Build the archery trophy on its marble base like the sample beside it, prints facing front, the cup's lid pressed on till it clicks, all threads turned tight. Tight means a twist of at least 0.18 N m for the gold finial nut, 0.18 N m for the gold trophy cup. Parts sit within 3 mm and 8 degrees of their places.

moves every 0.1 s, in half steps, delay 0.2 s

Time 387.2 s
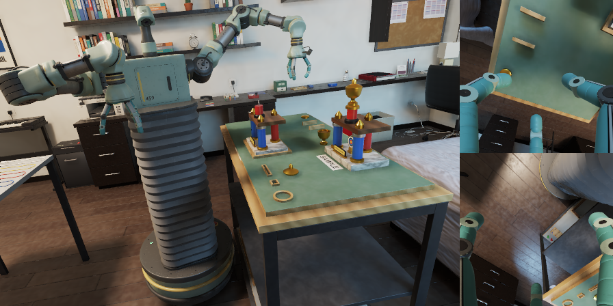C521 R401553479500600500595500531142t500418647i571541647m429541647e336510460 L582542611500600500447500415075t500546647i539477646m461477647e517464631

hold
hold
L505516517500494500500
L512538532500488500500
L521568553500480500500
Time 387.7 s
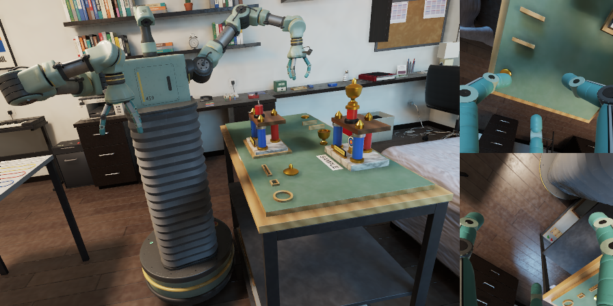C521 R401554479500600500595500531142t500418647i571541647m429541647e336510460 L582542611500600500448500415075t500546647i539477646m461477647e517465631

L529586566500474500500
L534600576500472500500
L537604580501470498500
L536606581501468498500
L536606581501468498500
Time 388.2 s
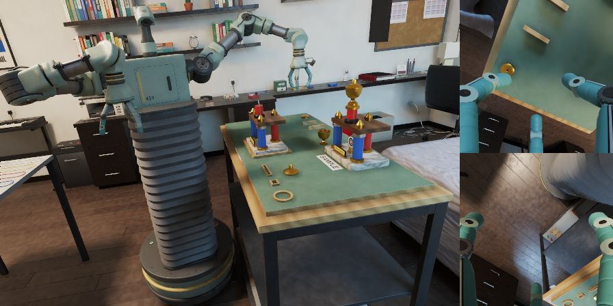C521 R401553479500600500595500531142t500418647i571541647m429541647e336510460 L589560624500600500463500407075t500546647i539477646m461477647e524476635

L536608581501468498500
L537606580501468498500
L532600576501470498500
L528588568500474500500
L522568555502480501500
